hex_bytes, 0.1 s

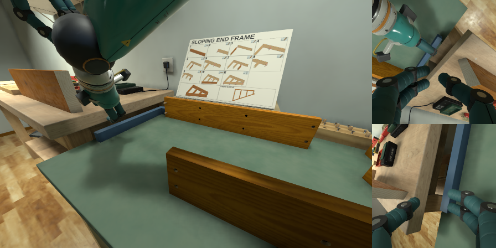R -247 117 361, -46 61 65, 73 68 -12, 42, tips 0 -30 146, 12 29 147, -12 29 146. L -271 -55 324, -1 94 33, -100 -1 0, 12, tips 0 15 146, 12 -14 146, -12 -14 147. Base. Head 0 25. Camera 232, 0 42 91, 100 0 0

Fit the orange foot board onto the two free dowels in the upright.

86884479E7F285987CAAF800800800800800800800800800800800800800800800E6D800800800800800800800800800800800800800800
